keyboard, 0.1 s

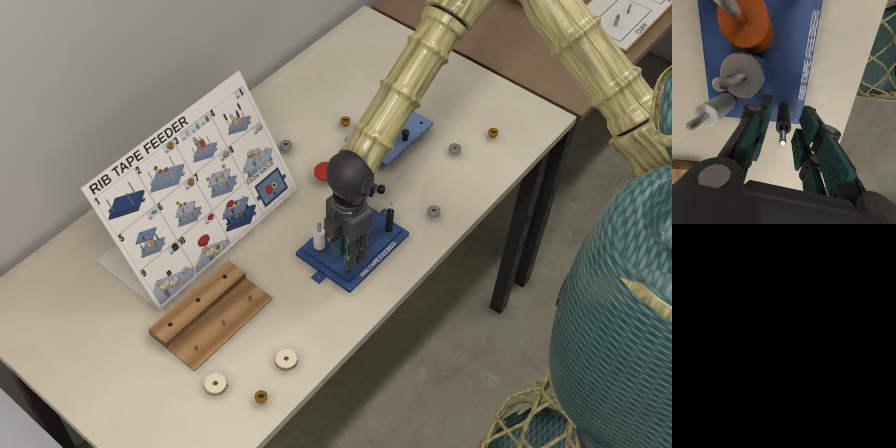R 30 1402 1053, 0 100 0, 63 0 -77, 32. Base. Camera 1486, 0 78 63, 100 0 0

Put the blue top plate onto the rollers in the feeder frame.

> r9
